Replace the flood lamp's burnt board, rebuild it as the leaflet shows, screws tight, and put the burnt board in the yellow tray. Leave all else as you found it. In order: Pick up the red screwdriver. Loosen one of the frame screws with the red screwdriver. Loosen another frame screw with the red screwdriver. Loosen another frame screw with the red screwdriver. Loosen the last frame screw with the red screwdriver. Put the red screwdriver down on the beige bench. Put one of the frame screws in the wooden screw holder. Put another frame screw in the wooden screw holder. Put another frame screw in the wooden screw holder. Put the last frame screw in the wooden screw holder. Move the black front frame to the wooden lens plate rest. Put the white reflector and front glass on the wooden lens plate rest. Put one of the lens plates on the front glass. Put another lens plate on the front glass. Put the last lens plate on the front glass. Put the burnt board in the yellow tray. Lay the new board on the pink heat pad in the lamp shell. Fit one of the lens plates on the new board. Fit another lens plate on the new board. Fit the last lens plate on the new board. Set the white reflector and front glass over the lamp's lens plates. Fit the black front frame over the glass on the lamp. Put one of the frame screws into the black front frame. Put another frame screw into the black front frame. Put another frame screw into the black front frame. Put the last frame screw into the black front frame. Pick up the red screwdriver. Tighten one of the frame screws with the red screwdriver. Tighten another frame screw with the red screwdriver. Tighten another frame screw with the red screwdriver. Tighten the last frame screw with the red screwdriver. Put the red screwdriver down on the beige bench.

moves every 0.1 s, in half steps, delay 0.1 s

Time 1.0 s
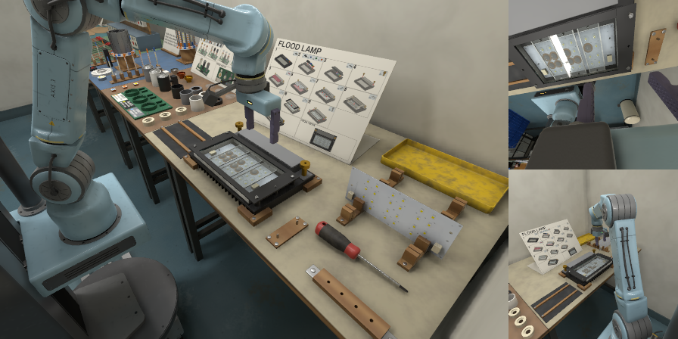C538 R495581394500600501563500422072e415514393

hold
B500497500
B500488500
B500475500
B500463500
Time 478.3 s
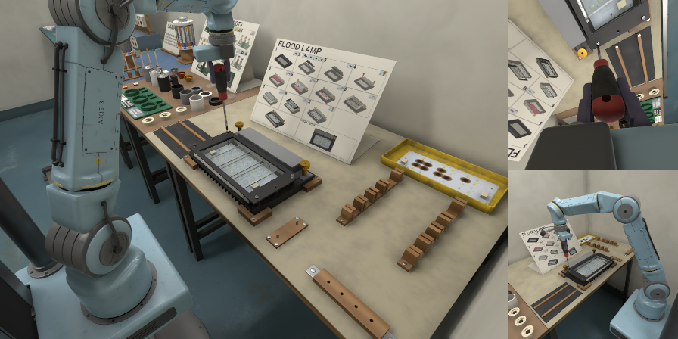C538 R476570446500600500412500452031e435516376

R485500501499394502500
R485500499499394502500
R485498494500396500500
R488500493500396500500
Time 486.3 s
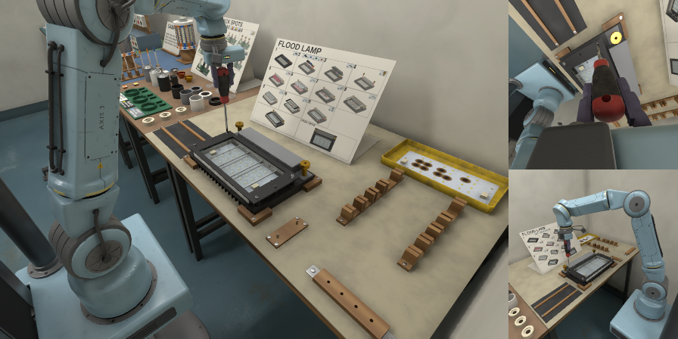C538 R471572439500600500595500531031e439512366

R494504515502598501500
R496504516502600501500
R498504516501600498500
R503504516500602500500
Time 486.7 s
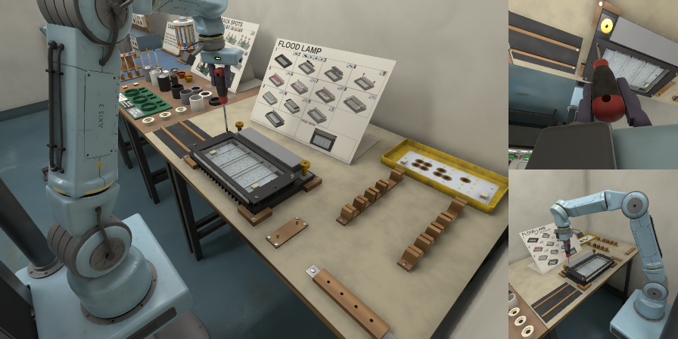C538 R469572442500600500591500458031e437513368

R507504515502606501500
R510502514503606499500
R510504514501606498500
R513504511501608498500
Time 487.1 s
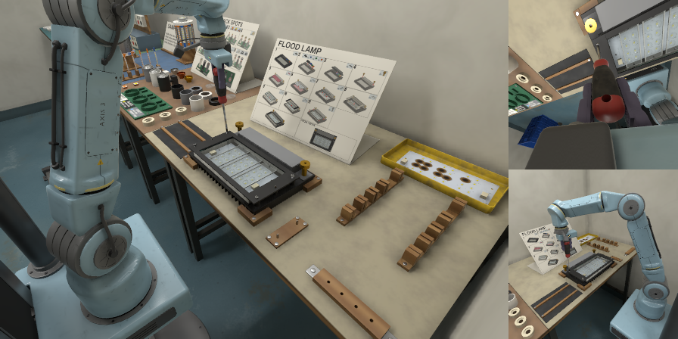C538 R470572445500600500536500407031e436514372

R516502508503606499500
R518502504501608498500
R516502502501608498500
R516502497501608498500
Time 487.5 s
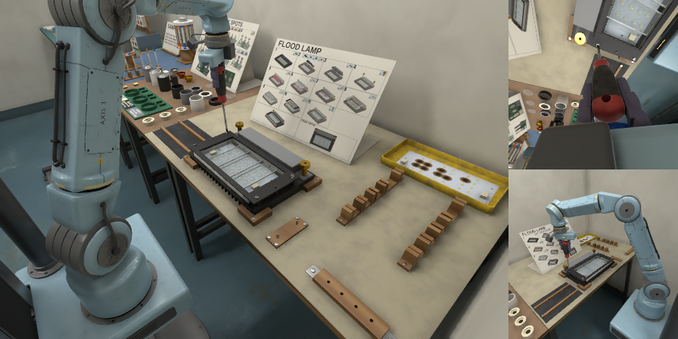C538 R473572447499600500458499409031e436516376

R515502495501606498500e499500504
R514502492501606498500
R512502490501610498500
R509502486501608498500
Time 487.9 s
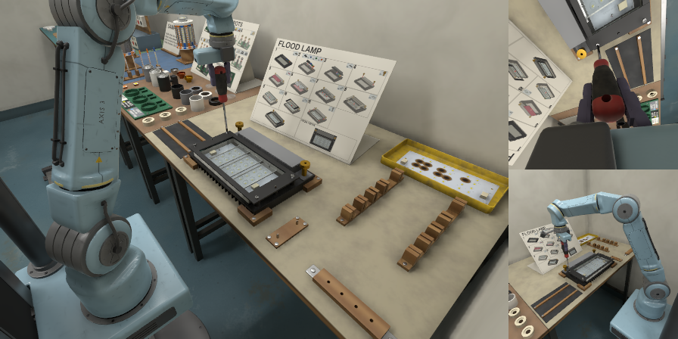C538 R476572446499600500405500468031e435516377

R507502486501606498500
R504502489500578500500
R501502496498536499500
hold
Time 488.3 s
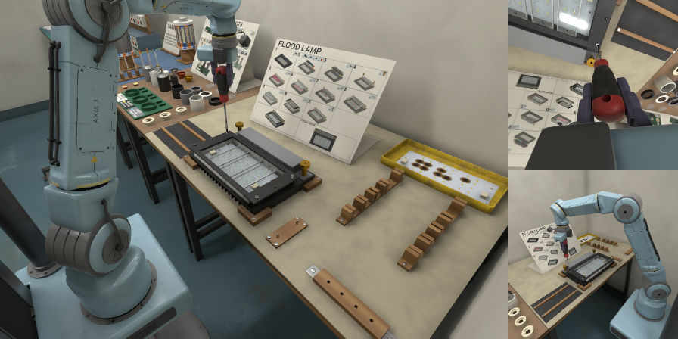C538 R478572443499600500408499540031e432515377

hold
R500502500500492500500
R498496506500456500500
R496490511500416500500
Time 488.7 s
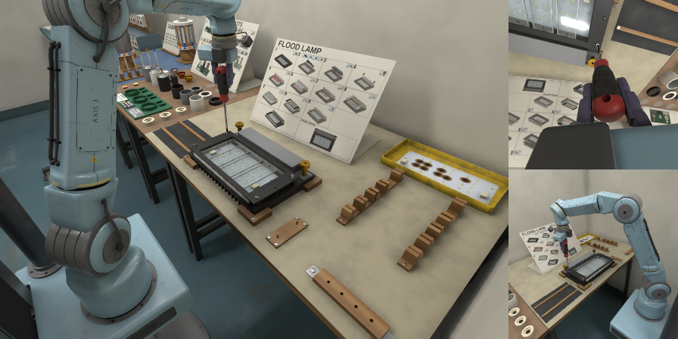C538 R478572443500600500409500542031e432515377

R493490512500400500500
R491496512500398500500
R490498511500396500500
R488500510500392500500
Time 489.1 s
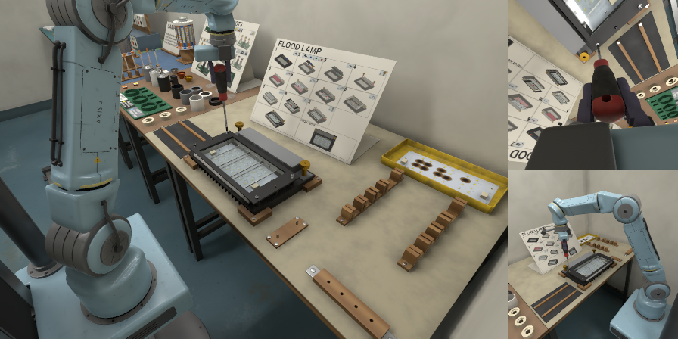C538 R477571446500600500404500473031e434515376

R485500505498392499500
R485500501497394501500
R484498498499396502500
R486498497499394502500
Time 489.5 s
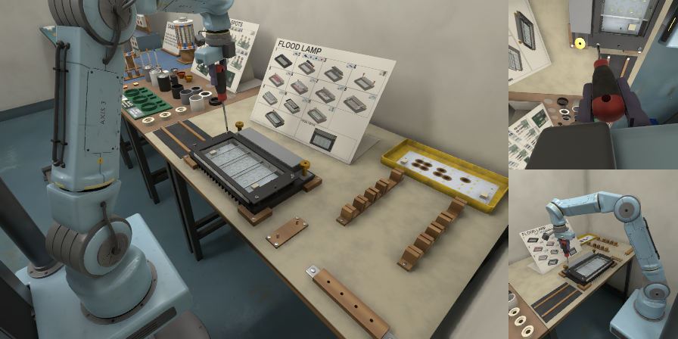C538 R473571447500600500453500412031e436515375

R486500493500396500500
R489502490500398500500
R490498488500398500500
R493498489500398500500
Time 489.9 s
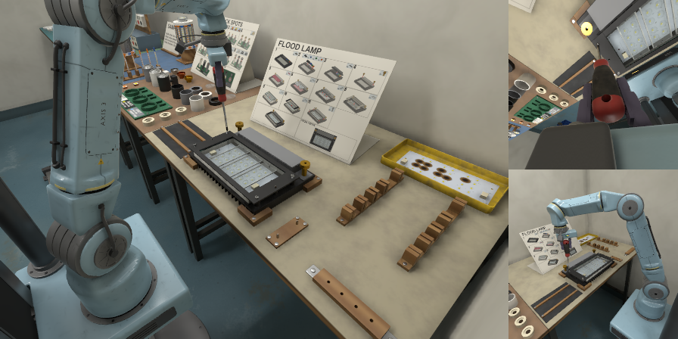C538 R471571445500600500530500405031e437514372

R495500485500398500500
R499500485500398500500
R503500486500402500500
R505500487500402500500
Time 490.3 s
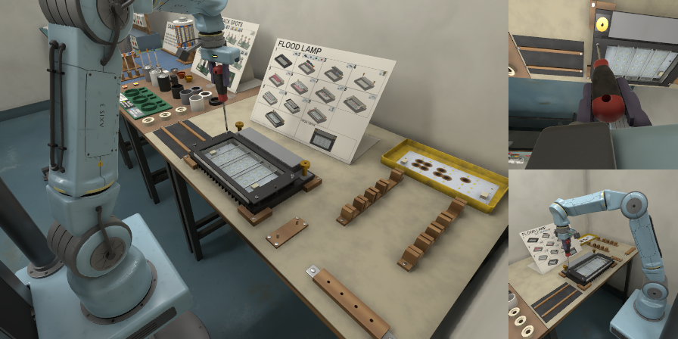C538 R469571442500600500588500453031e438513368

R505498487500404500500
R507498488500404500500
R510500489500404500500
R514500492500404500500
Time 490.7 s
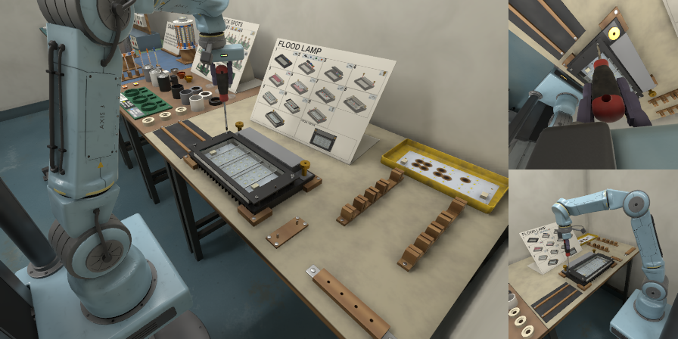C538 R471571440500600500597500526031e439512366

R515500495500402500500
R514506497500402500500
R513512499502406501500
R504510500502468501500
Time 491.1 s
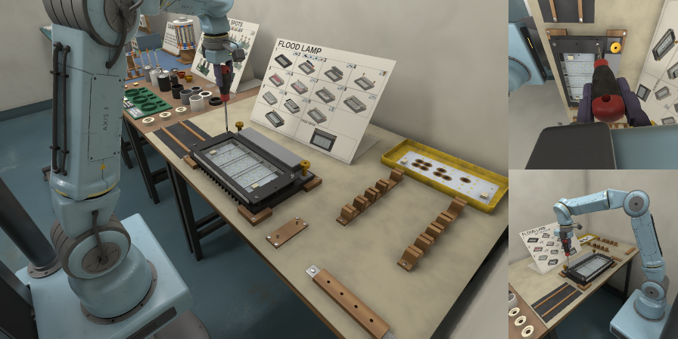C538 R474571438500600500553500585031e442513364

R494504500500546500500
R487502501498588499500
R485502505500596500500
R487504506500598500500
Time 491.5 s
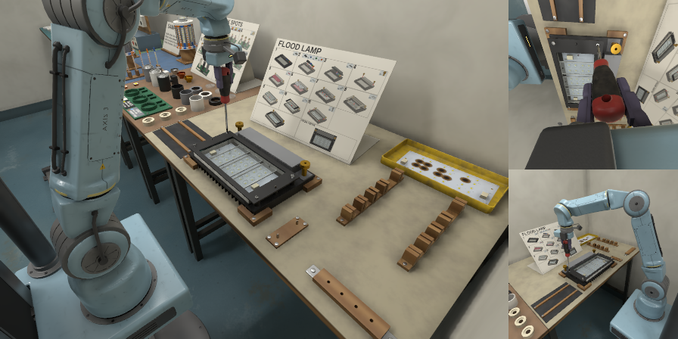C538 R473572438500600500566500575031e441513364

R488504510500598500500
R490504511500598500500
R491504514500598500500
R494504515500600500500
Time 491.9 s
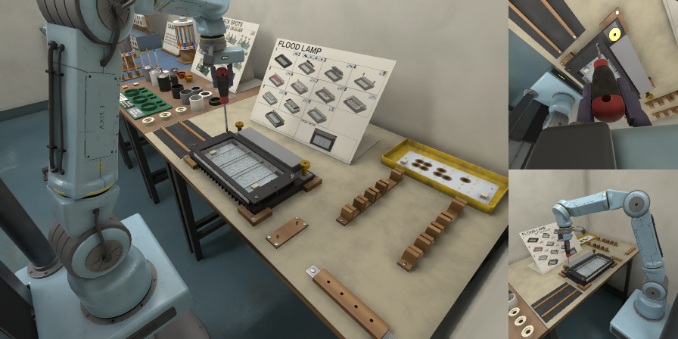C538 R470572440500600500599500512031e439512366

R496504516500602500500
R501504515502604501500
R503504516503604499500
R505504517500604500500
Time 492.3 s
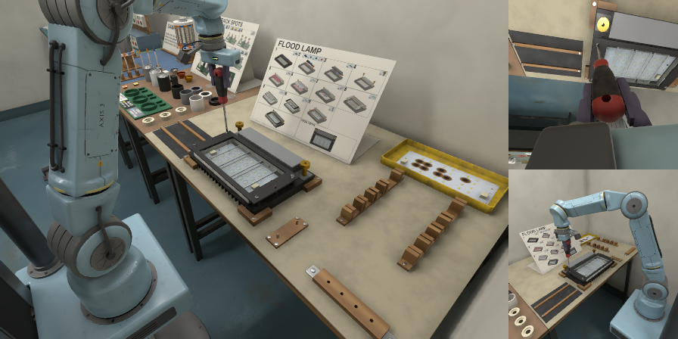C538 R469572443500600500581500441031e437513369

R507504515500602500500
R510502512503604499500
R514502509503606499500
R516502508500608500500
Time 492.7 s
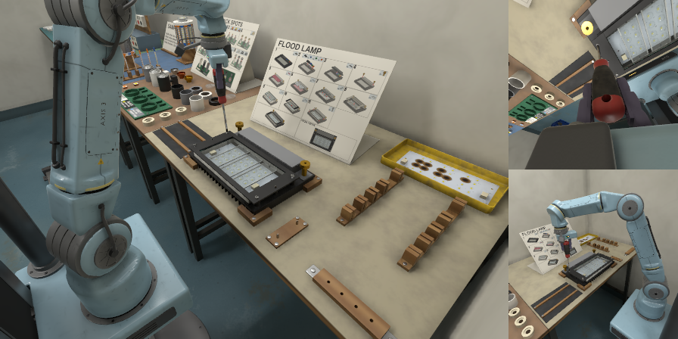C538 R471572446500600500517500401031e436514373

R517502506500606500500
R515502501501606498500
R514502497501610498500
R515502495501606498500
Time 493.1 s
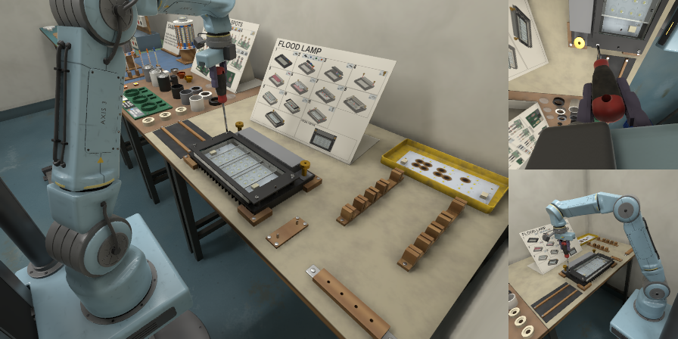C538 R474572447499600500440500420031e436516376

R514502492501606498500
R512502490501608498500
R509502488500606500500
R507502486501606498500
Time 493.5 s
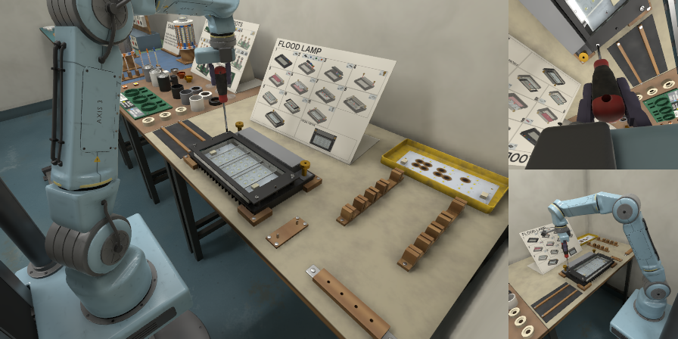C538 R477572445500600500401500489031e434516377

R504502489501578498500
R501502496500534500500
hold
R500502500
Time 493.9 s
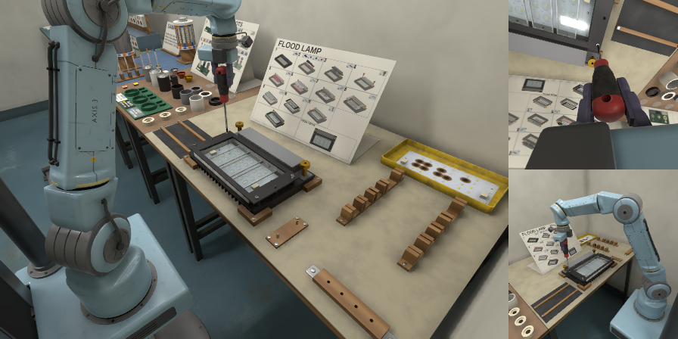C538 R478572443499600500410499543031e432515377

hold
R499498504500472500500
R496492511500430500500
R495488513500406500500
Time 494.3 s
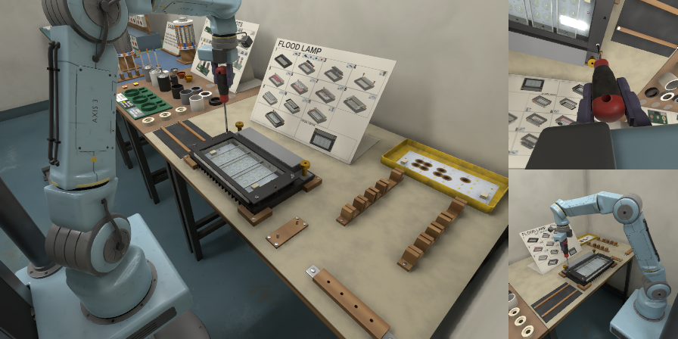C538 R478572443499600500406499535031e432515377

R493492512500396500500
R490498511500394500500
R486500510500394500500
R485500507500396500500
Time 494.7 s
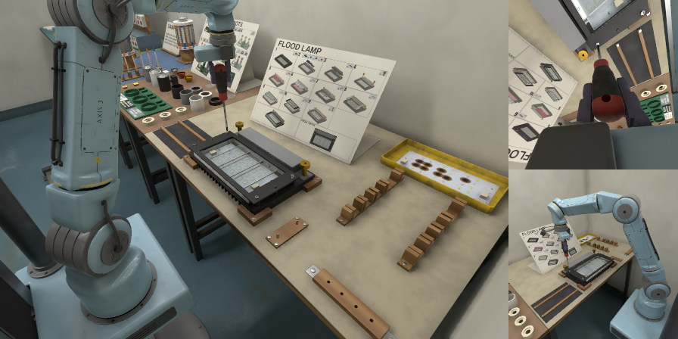C538 R476571446500600500408500461031e434516377

R486500503498396499500
R485500501498394499500
R486500497499394502500
R486498493499394502500
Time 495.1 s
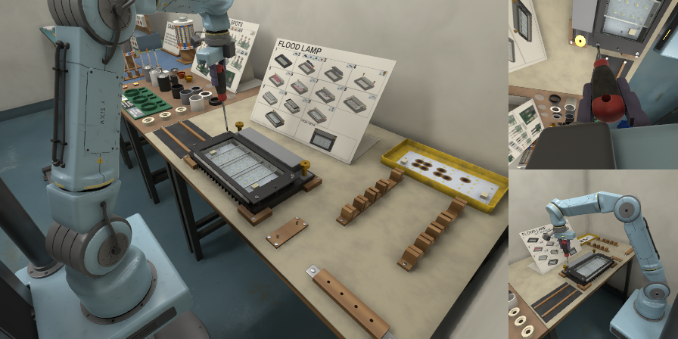C538 R473571447500600500464500407031e436515375

R486498491500396500500
R489500490500396500500
R494500487500400500500
R495500485500400500500
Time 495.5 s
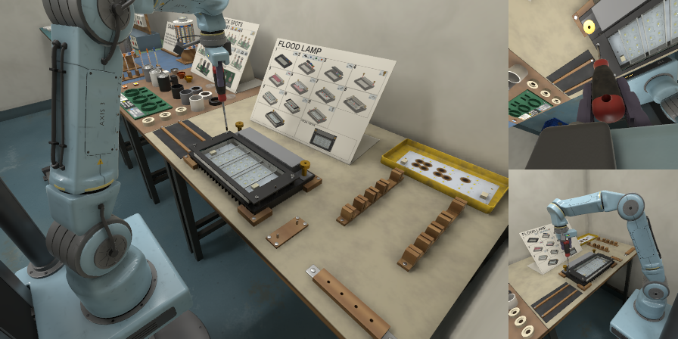C538 R470571445500600500542500409031e437514372

R495498485500398500500
R501500485500400500500
R504500484500404500500
R505498487500404500500
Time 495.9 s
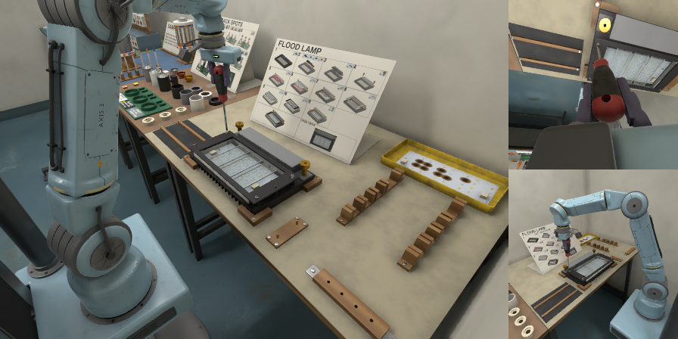C538 R470571442500600500593500464031e437513368

R508498490500404500500
R510500489500404500500
R512500490500404500500
R514500492500402500500
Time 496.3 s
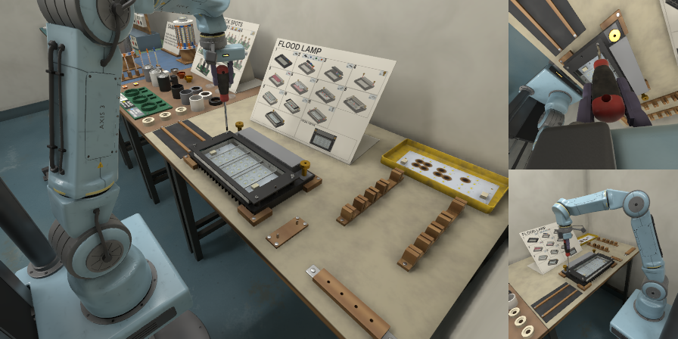C538 R471571439500600500593500536031e439512366

R514504497500402500500
R513510499502400501500
R508512501502438501500
R497506501500516500500
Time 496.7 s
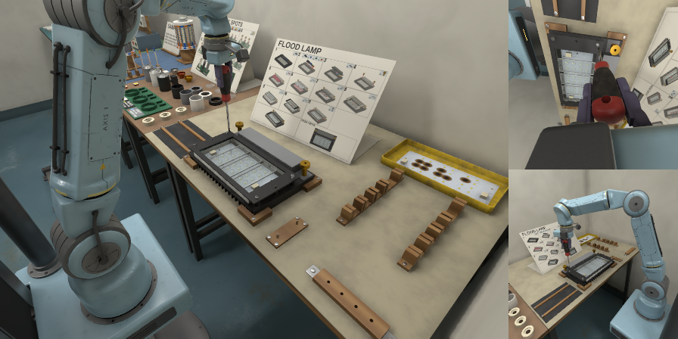C538 R474572438500600500543500590031e442513364

R489500500500574500500
R485498501500596500500
R486500503500596500500
R486500508498596499500
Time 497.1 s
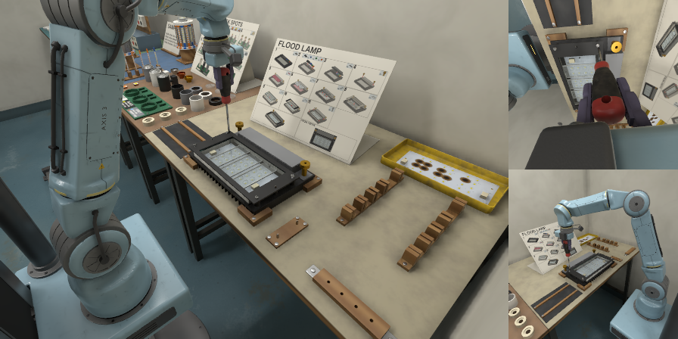C538 R473573439500600500574500567031e440512365

R488500510500596500500
R491500512500596500500
R493500512500596500500
R494500515500596500500
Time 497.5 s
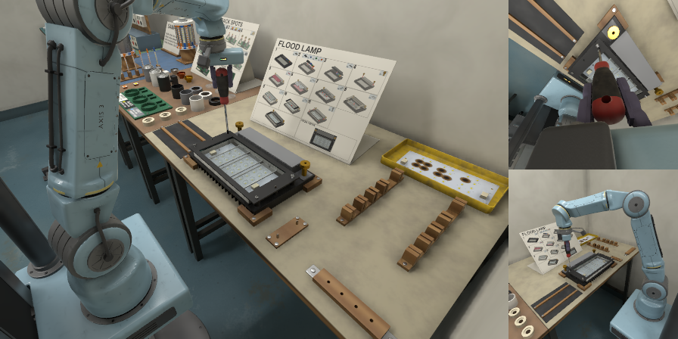C538 R470573440500600500600500500031e438513367

R499500515500598500500
R501500515500600500500
R503500514500600500500
R505500515500602500500
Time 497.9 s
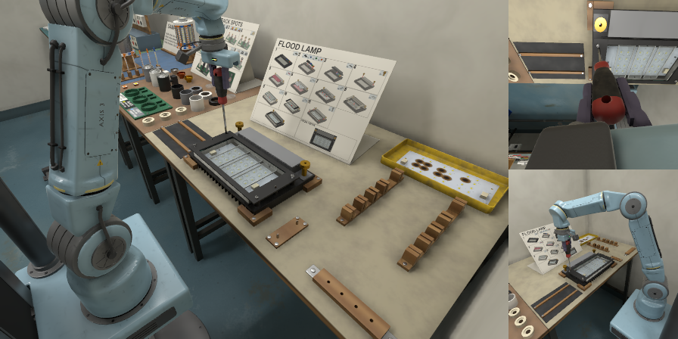C538 R470573443500600500574500432031e437513370

R508500514502602501500
R511500510503604499500
R514500507501604498500
R515500506500604500500
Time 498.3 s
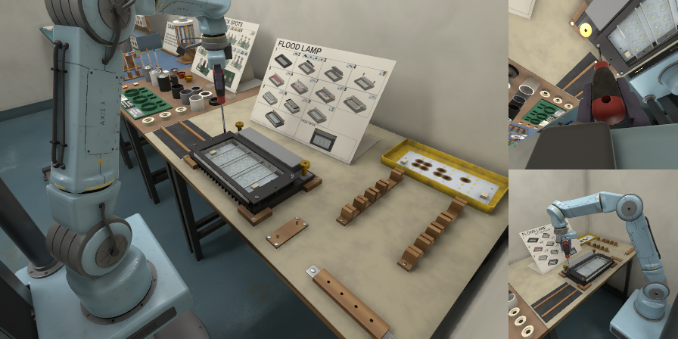C538 R471573446500600500504500400031e436515374

R516500502500606500500
R516498497501606498500
R514500497501604498500
R514500492500604500500
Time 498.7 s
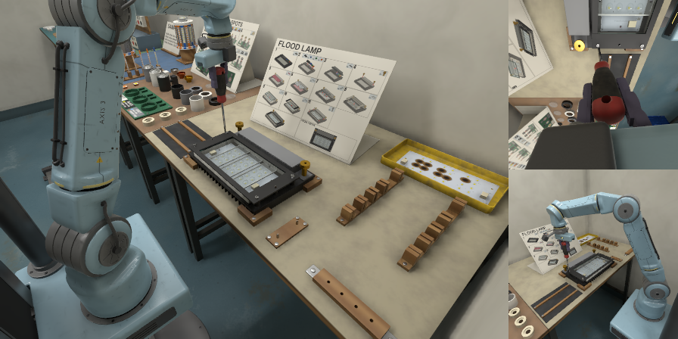C538 R475573447500600500431500428031e435516377

R512500490500604500500
R510498489500606500500
R507500486501606498500
R505500487501592498500e494496493
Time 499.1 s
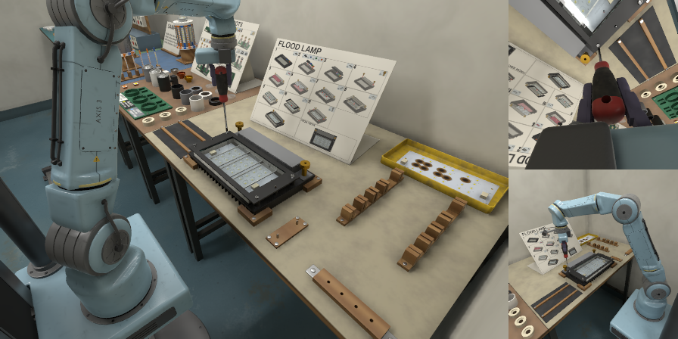C538 R477573445499600500400499500031e433516378

R501498492500550500500
R501498496500516500500
hold
hold
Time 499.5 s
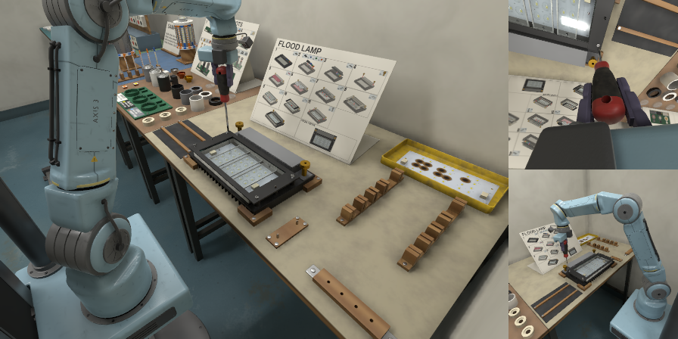C538 R478573443500600500409500542031e432515377

R499500502500496500500
R499500502500492500500
R502500501500492500500
R502498501500492500500
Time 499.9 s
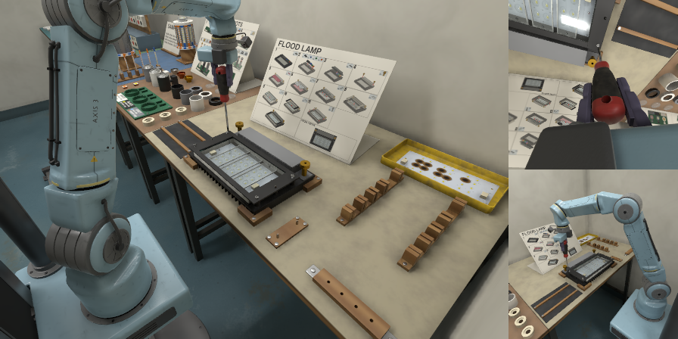C538 R478573443500600500408500539031e432515377

R500490500
R496484499500492500500
R491480497499460502500
R485484499499424502500
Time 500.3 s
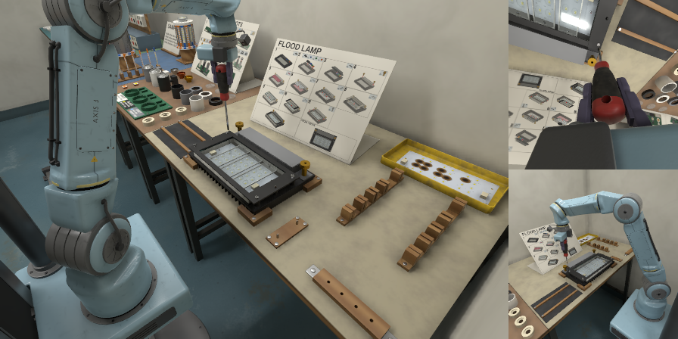C538 R478571443500600500406500534031e432515376

R488490504500406500500
R492496510500398500500
R493500512499398502500
R494502511497400501500
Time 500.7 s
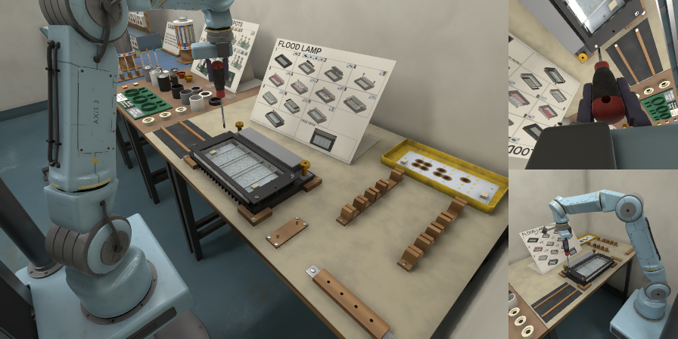C538 R475569444500600500405500468031e433514374

R492500510500398500500
R489500507500394500500
R486500503500392500500
R486500503499394502500
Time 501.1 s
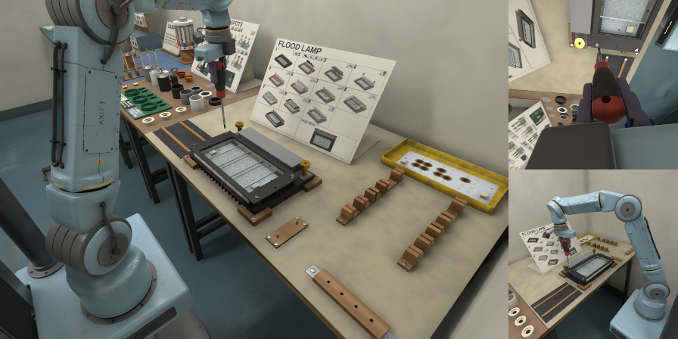C538 R473569446500600500457500410031e436515374

R487498500499396502500
R489500496500396500500
R488500493500396500500
R488500491500398500500
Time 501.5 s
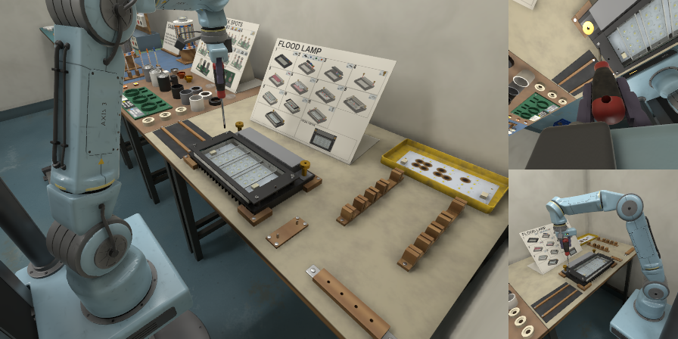C538 R471569446499600500535500406031e437514372

R491498490500398500500
R493498489500398500500
R496500488500400500500
R500500487500400500500
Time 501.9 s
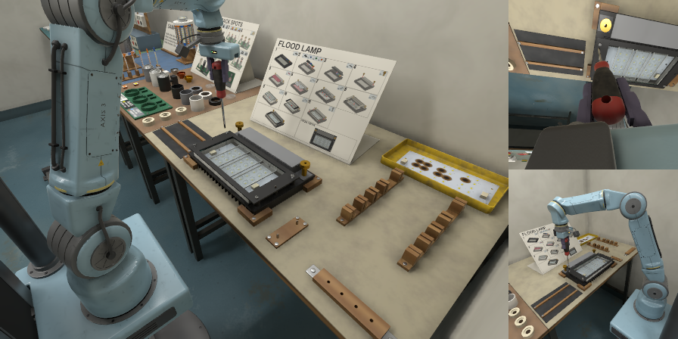C538 R469569444500600500591500459031e438513369

R502498488500400500500
R504500489500402500500
R504500489502404501500
R506498489502402501500
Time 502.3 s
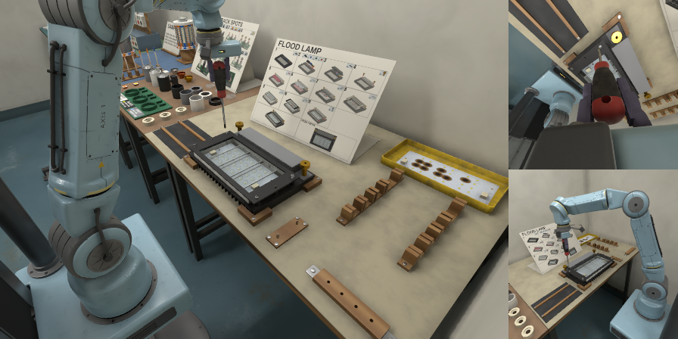C538 R469569441500600500595500533031e439513366

R508498490500400500500
R511500493500400500500
R513500494500402500500
R514498497500404500500
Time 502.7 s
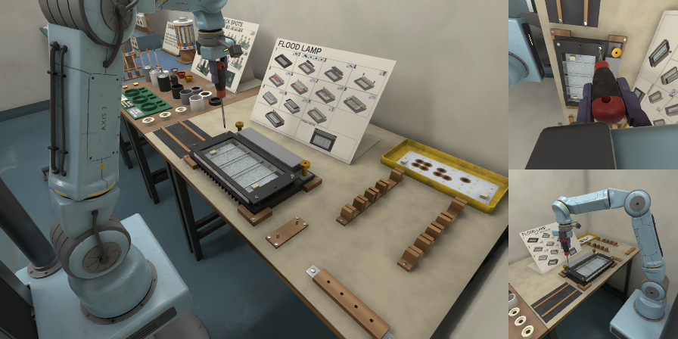C538 R470569439500600500546500589031e441512364

R509498499500430500500
R504500500500468500500
R500500500500492500500
hold
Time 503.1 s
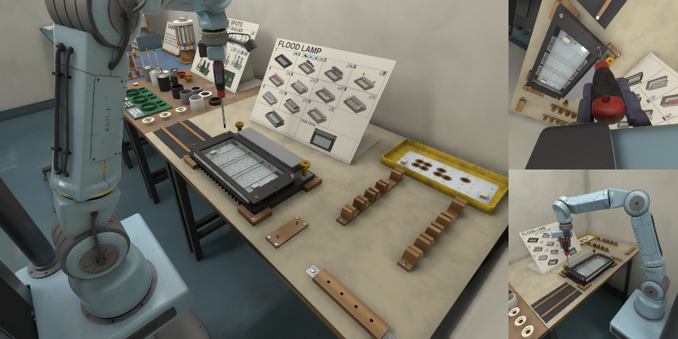C538 R472569439500600500498500600031e443513364

hold
R503504499
R509512499
R511516500
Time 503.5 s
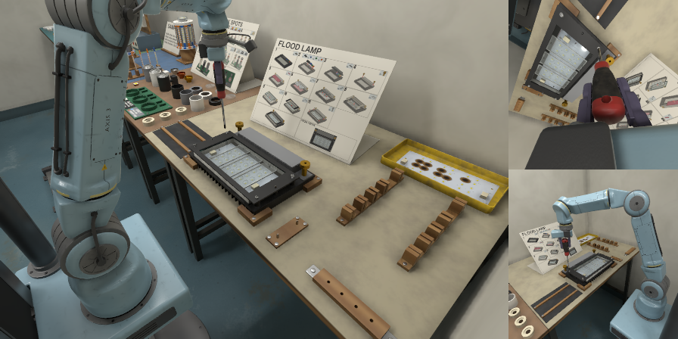C538 R473569439500600500497500600031e443513364

R506516500
R502514501
R500510500
R500508500
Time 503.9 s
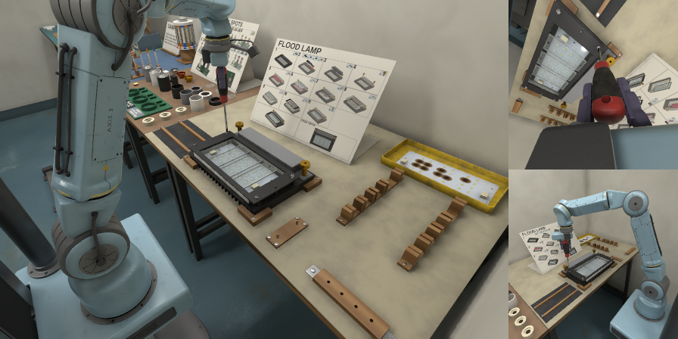C538 R474572439500600500497500600031e444513364

R500508500500498500500
hold
hold
R495506502500542500500
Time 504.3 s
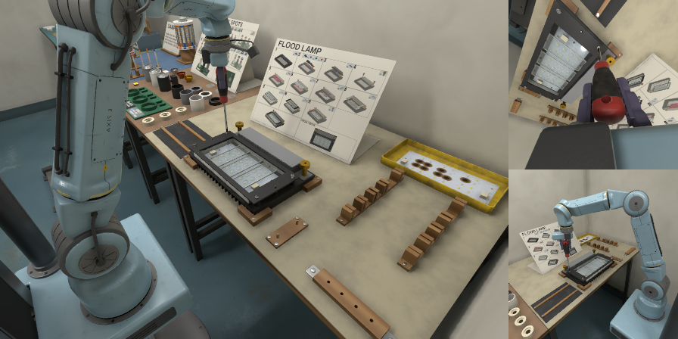C538 R474572439500600500496500600031e444513364

R489506502500584500500
R488506504500596500500
R487504506500598500500
R489502507500598500500
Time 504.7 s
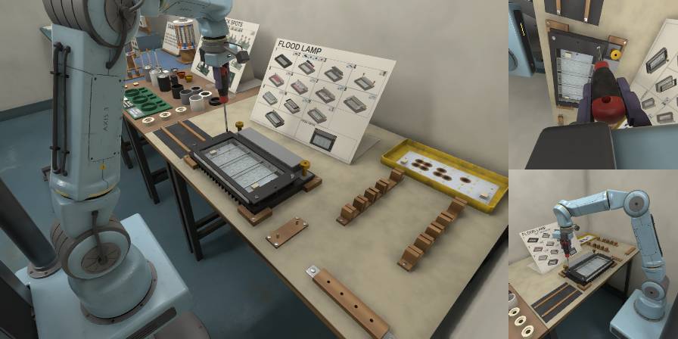C538 R472573439500600500552500586031e442513365

R490504509500598500500
R491504512500600500500
R493502512500598500500
R495502513500598500500
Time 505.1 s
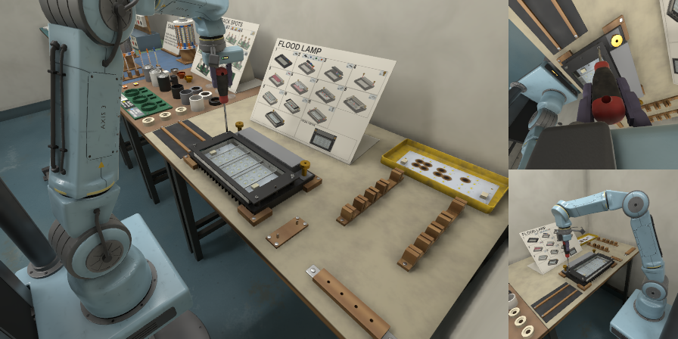C538 R470573441500600500596500527031e439513366

R499502515500598500500
R501502513500600500500
R503502514500600500500
R506502513500602500500
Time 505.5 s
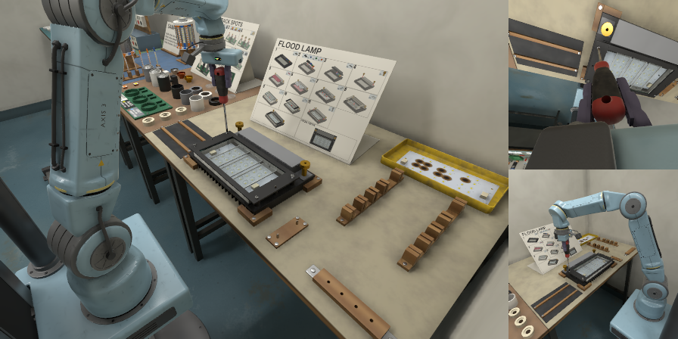C538 R470573444500600500589500454031e438513369

R509502512500602500500
R512502509502604501500
R512502507500606500500
R509502505500578500500
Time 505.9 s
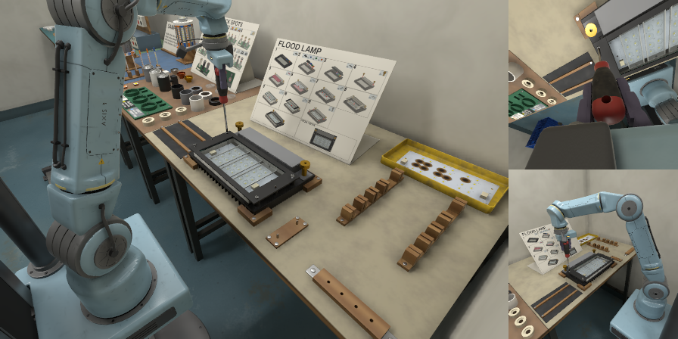C538 R472573446500600500530500405031e437515373

R504502501500534500500
hold
hold
R502502501500506500500
